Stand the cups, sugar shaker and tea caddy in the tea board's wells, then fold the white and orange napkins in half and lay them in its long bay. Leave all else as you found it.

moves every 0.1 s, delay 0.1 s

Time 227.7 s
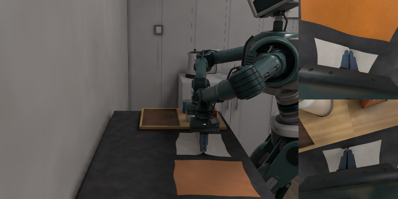C514 R556627610501600499600499495002e572555681 L554627554501600500400501504002e572545487

R493451501 L493452500
R493452501 L494452500
R492453502 L492452502
R489456505 L489455505
R480462514500499501500 L481462512500500501500
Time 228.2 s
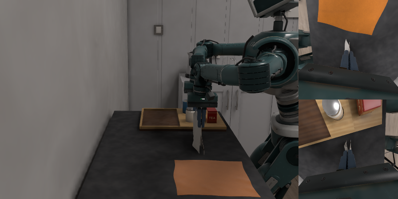C514 R552602610501600499600499495002e571542683 L550602555500600500400500504002e575540485

R471470523500499502500 L471470521500500502500e472486520
R463485531500499503500 L464484529499499503500
R458496536501499504500 L459494535499499504500
R457502538501499504500 L459501537500499504500
R457504539501499505500 L458503537501499505500
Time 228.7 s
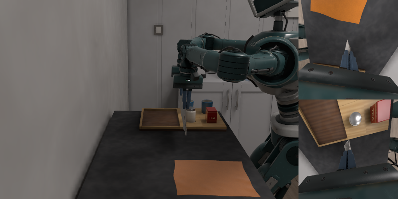C514 R536589622497600499600503497002e573535689 L534589567497600499400497504002e560534496

R458505540501499505500 L460504538500499505500
R459505543501499505500 L460504540500499506500e473496541
R462506545501499505500 L463505543500499506500e476495543
R467506547501500505500 L467505545500499505500
R472507550501500504500 L472506548500499505500
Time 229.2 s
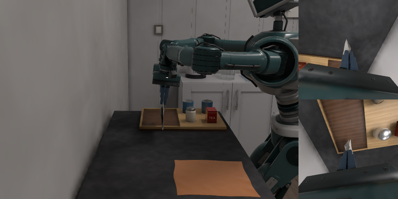C514 R514591643489599499599511499002e575537694 L513590587488599500401488502002e544533517

R475508553501500504500 L476507551500500505500
R479509555501500504500 L480508552500500504500
R483509555501500504500 L483508553500500504500
R485509553501501504500 L485509551500500505500
R487509550501501504500 L486509548500500504500
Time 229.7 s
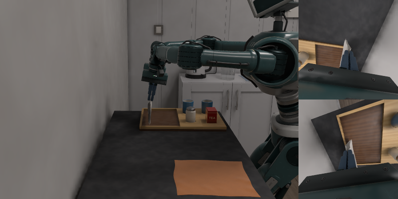C514 R501595670482598499598518499002e579540701 L500594614482598499402482501002e536534544

R490507540500500503500 L489507538500500503500
R493504529501500502500 L492505527501500503500
R496502516501500502500 L495503514
hold
hold
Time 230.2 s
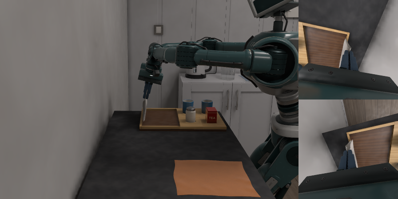C514 R496597687478597499597522499002e581542705 L495596632477597500403477501002e536536562

hold
hold
hold
hold
hold
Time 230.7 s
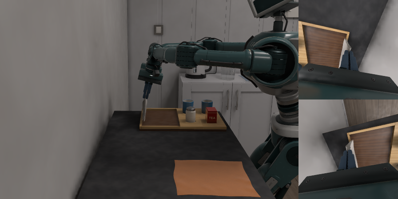C514 R495597688477597499597523499002e581542705 L495596632477597501403477501002e535536562

hold
R503509499 L503511497499499501500
R507518499501501500500 L507521496498499501500
R513521499501501498500 L512525496498500498500
R518519500501500496500 L516522497499500496500
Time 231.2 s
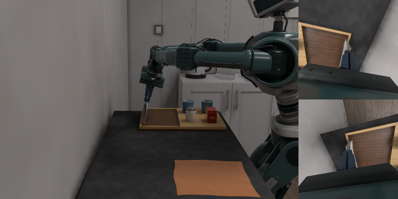C514 R497602687477597500597523499002e582543706 L497601632476597499403476501002e535538562

R521520500500500495500 L519521497500500495500
R522520500500500495500 L521521497500500495500
R522520500500501494500 L521522497499499495500
R521519500500501494500 L521521497499499495500
R522520500500500495500 L522522497499500495500
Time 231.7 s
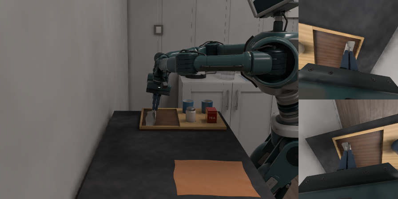C514 R508612687486599500599514498002e586547711 L507612632485599500401485501002e535543561

R522520500501500495500 L521521497499500495500
R522520500501500495500 L521521497499500495500
R521520500500500495500 L520521497499500495500
R521519500500500495500 L521521497499500495500
R522519500500500495500 L521521497499500495500
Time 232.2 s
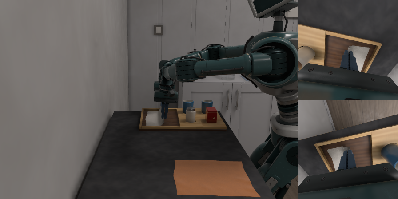C514 R519622687495600499600505499002e590551715 L519622632494600499400494501002e536549560

R520518500500500495500 L519519497499500495500
R517515500501501496500 L516517497499500496500
R511510501501501497500 L510511497
hold
hold
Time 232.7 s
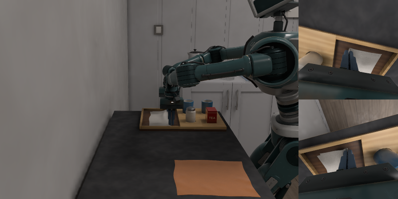C514 R527628687501600500600499498002e593554717 L527629631500600499400500501002e536554560

hold
hold
hold
R500500500500500500500 L500500500500500500500
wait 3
R500500500500500500500 L500500500500500500500
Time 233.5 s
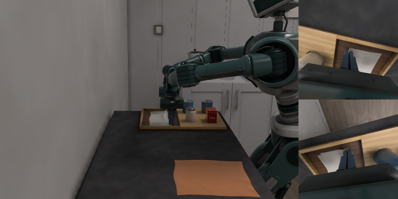C514 R527628687501600499600499498002e593554717 L527629632500600500400500501002e536554560

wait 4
R500500500 L500500500
hold
hold
hold
R500500500500500500514 L500500500500500500514
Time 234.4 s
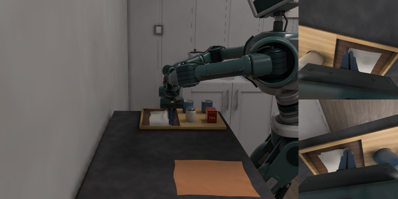C514 R527628687500600499600499498002e593554717 L527628632500600500400500501002e536554560

hold
hold
hold
R500495500 L500495499
R501483500501500499500 L499483497499499500500
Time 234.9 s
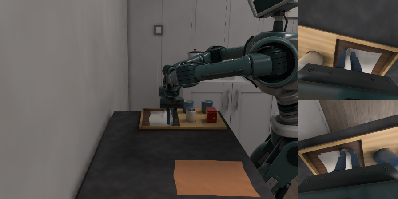C514 R527628687501600499600499498016e593554717 L527628632500600500400500501016e536554560

R502469497 L498470495
R502458491 L498459492
R501458480500502500500 L495459486499503499500
R501470463500508500500 L489468473500508499500
R502486450500513499532 L484482461500512499532
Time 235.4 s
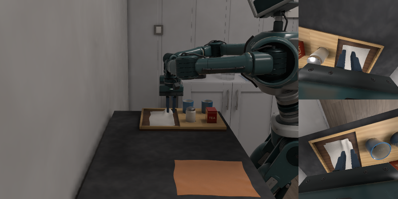C514 R528611683501600500600499497016e592547718 L525612628500600499400500502016e535545555

R503496443500515499500 L480491453500514500500
R503499442500515500500 L480496452500514500500
R503500443500514500500 L482499455499512500500
R503500445499513500500 L484499461499511499500
R503500446499512500500 L487500469500509499500
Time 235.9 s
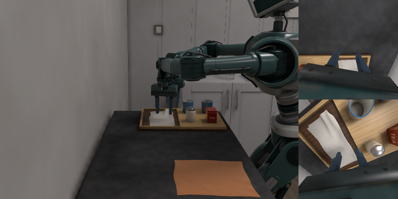C514 R530608651502600500595498470047e582546706 L516607603500600499404501527048e537542534

R502500454500510500500 L492500480500505500500
R502499461500507501500 L497500491
R502498472501503501500
R502498483 L502501505496500500500
hold
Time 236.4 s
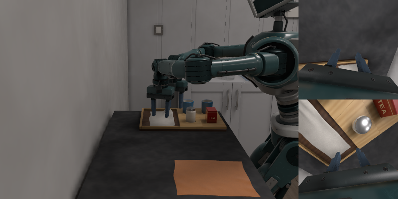C514 R531608634502600496588497453048e576548695 L512606594501600504406499534048e541543523

hold
R501499495505495500500
B500500502
R501498496 B500500510
B500500522
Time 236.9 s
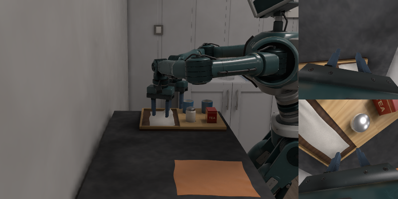C514 R531608632502600494588496453048e576549695 L512606594501600505406499534048e541543522

B500501536
B500501548
B500501558
B500501567
B500502573
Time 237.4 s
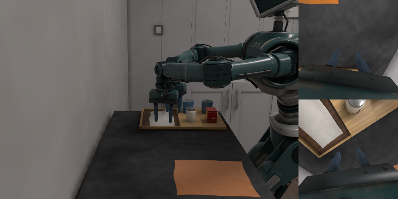C514 R528608617503600495594496466048e564549685 L515606576500600505402499520048e553543509

B500502577
B500502577
B499501575
R502498497 B499501571
B500501566
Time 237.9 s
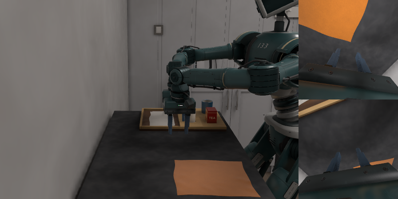C514 R530608581504600496600496495048e544549659 L529606538499600505400499490048e583543488

B500501558
B500501547
B500501536
B500501523
hold
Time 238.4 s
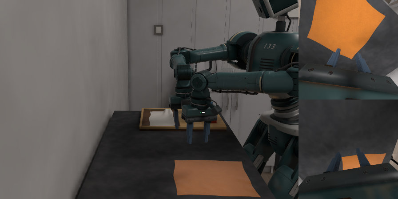C514 R535608561505600497599496514048e535549638 L543606518498600505404499472048e607543478

hold
hold
R511507488505497504500 L502508492493502496500 B500500501
R521517477505500504500 L506514478493505495500
R529526468506502505500 L508517467493508495500
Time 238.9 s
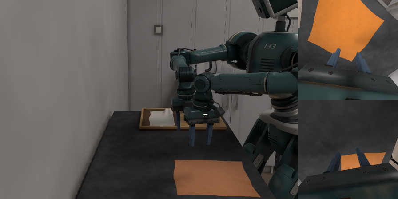C514 R538610558505600497599496512048e535549635 L545608515498600504403499474048e610543477

R532530465506503506500 L508517462493511495500
R532529466506503506500 L509519459493512494500
R527528470505505505500 L511520454493513495500
R521523476502505503500 L511520457495512497500
R515516484501503502500 L510520464497509498500
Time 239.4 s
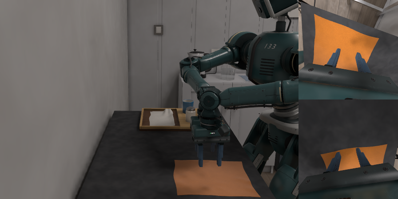C514 R554625541500600504600500502048e544556614 L550617493503600497400503496048e618546473

R508509492 L507519473498505499500
L504516481499503499500
L502510490
hold
hold
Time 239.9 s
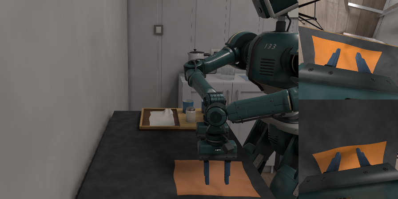C514 R557628538498600504600502500048e548558608 L553625482505600495400505504048e621548472

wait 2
R498502500499502499500 L500505500502500501500
R496506499497505498500 L501513501505501503500
R496510499496505498500 L501518501505501504500
R498511499498503499500 L500514500
R499510500
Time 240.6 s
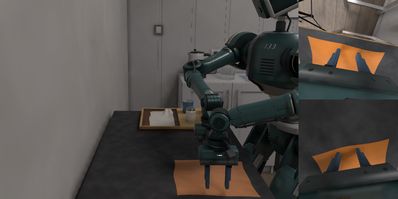C514 R556630538501600501600499495048e548560610 L554630483502600499400502505048e623550471

R500507500 L499502501
R500505500 L500502501
L500504500
hold
hold
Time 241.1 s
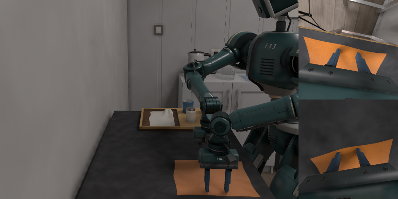C514 R555633537501600500600499494048e548561610 L554632483501600500400501505048e623551471

hold
L500501500
L500502500
L500504499
R500503500 L499504499
L499504500
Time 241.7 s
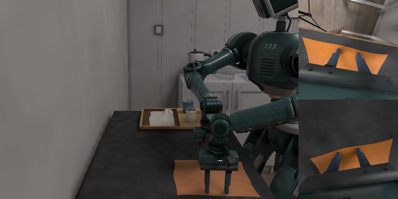C514 R555633537501600501600499494048e548561610 L554633483501600500400501505048e623552472

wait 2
R501503500500500499490 L500504499501500500490
R501504500500500499490 L500504499501500500490
R500504500500500500490 L500504500500500500490
R501504500500500500490 L500504500500500500490
R501504500500500499490 L500504500500500500490
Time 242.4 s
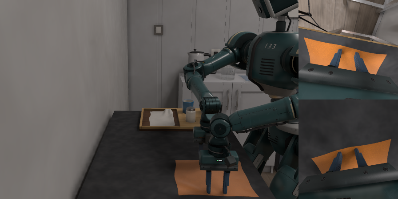C514 R555633537501600500600499494039e548561610 L554633483501600500400501505039e623552472

R500503501500500499490 L500504500500500500490
R500504501500500500490 L500504500500500500490
R501504500501500500490 L500504499500500500490
R501504500501500499491 L500504499500500500490
R500504501500500499494 L500504499501500500493
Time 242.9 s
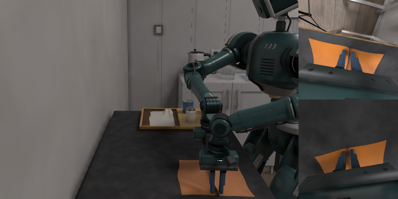C514 R555633537500600500600500494014e548561610 L554633483501600500400501505016e623552472

R500504501500500500495 L500504500501500500494
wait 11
L500505500
hold
L500504500
hold
hold
hold
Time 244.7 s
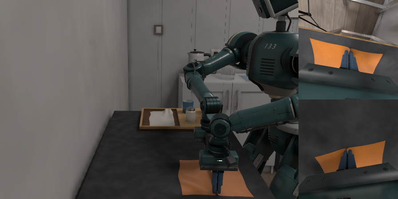C514 R556633537501600500600499494002e548562610 L554633483500600500400500505002e623552472

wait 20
R499505501
hold
R499504501
hold
hold
R497492501 L499493500
R495479501 L497480500
R495466500 L495466500
R495460501 L495459501
R495459501 L495459501
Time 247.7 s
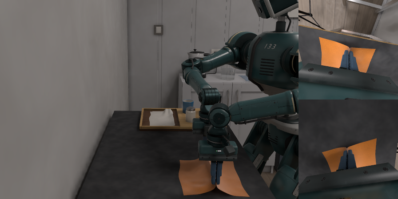C514 R554622537501600500600499494002e546557611 L552623483500600500400500505002e623549471

R494459501 L494458501
R494459501 L495459500
R494459500 L494459500
R495460500 L494461501
R495463501 L495463501
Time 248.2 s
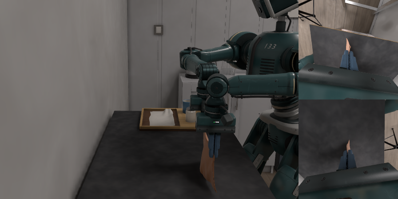C514 R551600538501600500600499494002e544546612 L549601483500600500400500505002e623542471

R496471501 L496471501
R497480500500499499500 L497479500
R498490500 L498489500
R500497500
hold
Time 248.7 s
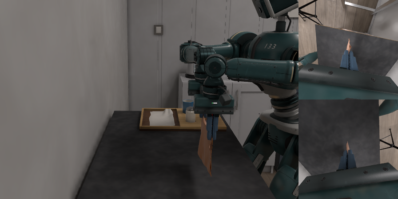C514 R549589538501600500600499495002e543539612 L547589483501600500400501505002e621537471

hold
hold
hold
B500500498
B500500488
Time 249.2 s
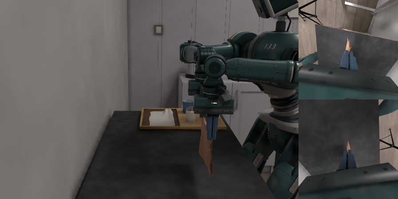C514 R549589538501600500600499495002e543539612 L547589483501600500400501505002e621537471

B500500473
B500500458
B500500445
L500500500 B500500436
R500500500 B500500429
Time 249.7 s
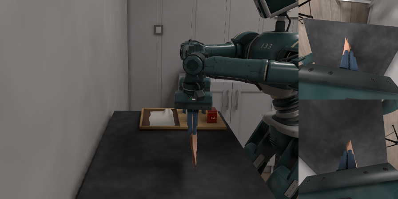C514 R541589551501600500598499481002e545539623 L532589497501600500402501519002e606537475

B500500428
B500500430
B500500438
B500500448
B500500460
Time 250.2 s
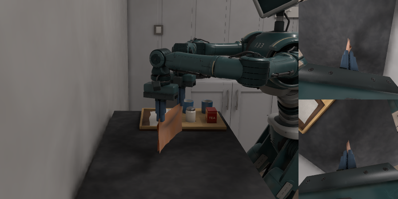C514 R531589578501600499590498457002e554539647 L509589528501600500410501543002e575537488

B500500474
hold
hold
B500500500
hold
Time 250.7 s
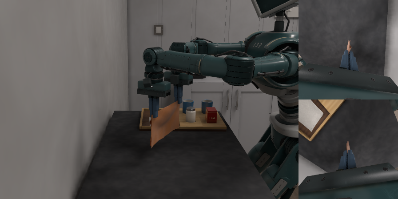C514 R530589585501600499587499451002e558539654 L505589536501600500412501548002e566537494

hold
R495500514500497501500 L501500512500497501500
R490499529501493502500 L502500525500493502500
R484499543501490503500 L503499538501490503500
R482499549501488503500 L503499544501488503500
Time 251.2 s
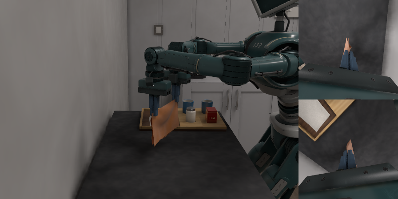C514 R527589593499600500590501457002e558538659 L505589544499600500409499542002e564537495

R481500552501488503500 L504500545501488503500
R481500554501487504500 L504500547501488504500
R482499554501487504500 L504499547501487504500
R481499554502487504500 L503499547501487504500
R481500552502487504500 L502500546501487504500
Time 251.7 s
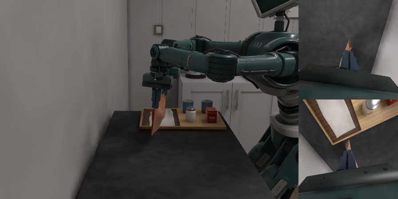C514 R518588618493600500597507477002e561538681 L506589566492600501403493523002e556537506

R482501553501487504500 L500501547502487504500
R483502553501489503500 L498502548501489504500e486495538
R483503554501492503500 L496503551501492504500
R484504554501496504500 L493503551501496504500
R484505555501499504500 L491505552501499503500
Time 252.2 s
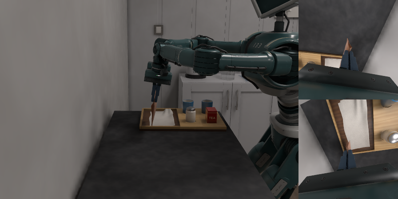C514 R508589646486599500599514498002e568539699 L505589592485599500401485502002e548536525

R485506554501500503500 L489506552500500504500
R485507553500500503500 L487507552500500504500
R486507551500500504500 L486507550500500504500
R487507548500501504500 L487507547500500504500
R490505538 L489506538
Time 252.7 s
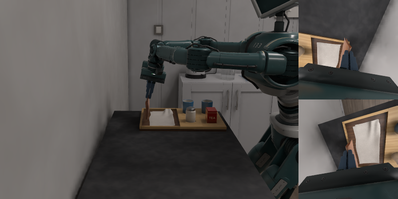C514 R499592674480598500598520500002e576541710 L498593619479598500402479501002e545537553

R493504527501500502500 L492504527501501502500
R496502514 L495502513
L498501503500500501500
L499500499
hold
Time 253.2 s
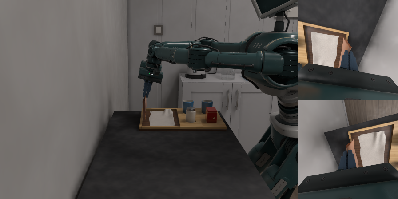C514 R495594687477597500597523499002e578542713 L495595632476597500403476501002e548539568

hold
hold
hold
hold
hold
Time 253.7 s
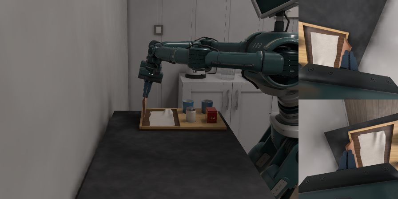C514 R495594686477597501597523499002e578542712 L495595632476597500403476501002e548539568

hold
hold
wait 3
R502510501 L501510501
R505520502499501499500 L503520501500501500500
R511523502499501498500 L509523501500501498500
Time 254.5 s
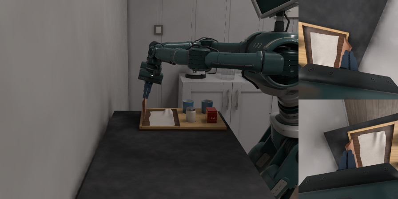C514 R496597686477597500597523499002e578543713 L495597632476597500403476501002e548539568

R515521501500500496500 L514521500500500496500
R518519500500500495500 L518519499499500495500
R520520500500500495500 L520520499499500495500
R520520500500500495500 L520520499500500495500
R520519500500500495500 L520520499500500495500
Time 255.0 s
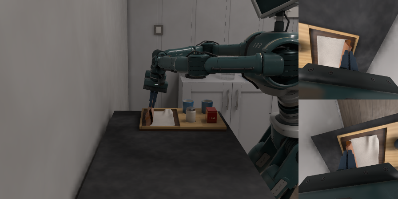C514 R505608687484599500599516499002e581547716 L504608632483599500401483502002e548545566

R520519499500500495500 L519519498500500495500
R520519500500500495500 L520519499499500495500
R520520500500500495500 L520519499499500495500
R519519500500500495500 L519519499500500495500
R519519499499500495500 L519520499500500495500
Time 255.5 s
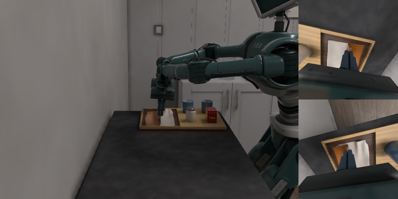C514 R515618687493600500600507499002e585551719 L514619632492600500400492502002e548551564

R519518499499500495500 L519519499500500495500
R518517500500500495500 L518518499499500495500
R514514500500500496500 L514514499499500496500
R509509500 L509509499500500497500
R504504500500500499500
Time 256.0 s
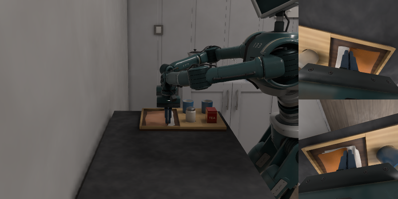C514 R524627686501600499600499498002e588554720 L523627632500600499400500502002e548557563

R500500500
hold
R499500500500500500514 L500500500500500500514
R500500500
hold
